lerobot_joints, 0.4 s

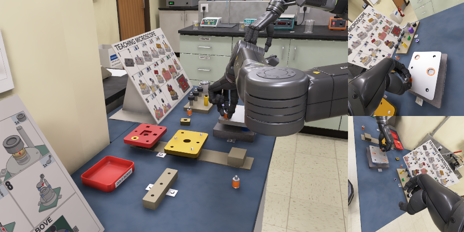R joints 139 78 -118 114 111 -64 -11, 415 -302 202, 0 1 -100, 71 71 0, 35, tips 15 22 124, 21 72 125, 4 73 125, -13 73 122, -27 75 109. L joints 90 40 -88 115 67 -59 35, 455 42 71, -1 -1 -100, -70 71 0, 9, tips 15 -34 124, 24 -57 125, 6 -57 125, -10 -41 62, -21 -40 56. Torso joints 255. Base. Camera 265 906 439, 36 -84 -40, -92 -38 -2
{"right_j1.pos": 139.2, "right_j2.pos": 78.3, "right_j3.pos": -118.3, "right_j4.pos": 114.1, "right_j5.pos": 111.1, "right_j6.pos": -64.4, "right_j7.pos": -10.9, "right_grip.pos": 37, "right_thumb_x.pos": 15.0, "right_thumb_y.pos": 21.7, "right_thumb_z.pos": 124.1, "right_index_x.pos": 21.1, "right_index_y.pos": 71.7, "right_index_z.pos": 124.9, "right_middle_x.pos": 3.9, "right_middle_y.pos": 72.6, "right_middle_z.pos": 125.0, "right_ring_x.pos": -12.5, "right_ring_y.pos": 72.7, "right_ring_z.pos": 121.5, "right_little_x.pos": -27.4, "right_little_y.pos": 74.9, "right_little_z.pos": 109.3, "left_j1.pos": 89.6, "left_j2.pos": 39.5, "left_j3.pos": -87.6, "left_j4.pos": 114.7, "left_j5.pos": 66.5, "left_j6.pos": -59.1, "left_j7.pos": 35.5, "left_grip.pos": 9, "left_thumb_x.pos": 15.3, "left_thumb_y.pos": -33.6, "left_thumb_z.pos": 124.0, "left_index_x.pos": 24.3, "left_index_y.pos": -57.3, "left_index_z.pos": 125.1, "left_middle_x.pos": 5.9, "left_middle_y.pos": -57.5, "left_middle_z.pos": 124.8, "left_ring_x.pos": -9.7, "left_ring_y.pos": -41.2, "left_ring_z.pos": 61.7, "left_little_x.pos": -21.3, "left_little_y.pos": -40.0, "left_little_z.pos": 56.0, "t1.pos": 255.1, "forward.pos": 0.0, "left.pos": 0.0, "turn_left.pos": 0.0}

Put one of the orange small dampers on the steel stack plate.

{"right_j1.pos": 139.2, "right_j2.pos": 78.3, "right_j3.pos": -118.3, "right_j4.pos": 114.1, "right_j5.pos": 111.1, "right_j6.pos": -64.4, "right_j7.pos": -10.9, "right_grip.pos": 37, "right_thumb_x.pos": 15.1, "right_thumb_y.pos": 21.6, "right_thumb_z.pos": 124.1, "right_index_x.pos": 21.1, "right_index_y.pos": 71.0, "right_index_z.pos": 124.9, "right_middle_x.pos": 3.9, "right_middle_y.pos": 72.7, "right_middle_z.pos": 125.0, "right_ring_x.pos": -12.5, "right_ring_y.pos": 72.2, "right_ring_z.pos": 121.1, "right_little_x.pos": -27.2, "right_little_y.pos": 74.9, "right_little_z.pos": 109.4, "left_j1.pos": 89.6, "left_j2.pos": 39.3, "left_j3.pos": -87.6, "left_j4.pos": 115.0, "left_j5.pos": 65.4, "left_j6.pos": -60.0, "left_j7.pos": 37.7, "left_grip.pos": 12, "left_thumb_x.pos": 15.3, "left_thumb_y.pos": -31.6, "left_thumb_z.pos": 124.0, "left_index_x.pos": 24.4, "left_index_y.pos": -59.3, "left_index_z.pos": 125.1, "left_middle_x.pos": 5.9, "left_middle_y.pos": -59.5, "left_middle_z.pos": 125.0, "left_ring_x.pos": -9.7, "left_ring_y.pos": -41.3, "left_ring_z.pos": 61.5, "left_little_x.pos": -20.8, "left_little_y.pos": -39.5, "left_little_z.pos": 56.4, "t1.pos": 255.0, "forward.pos": 0.0, "left.pos": -0.1, "turn_left.pos": 0.0}
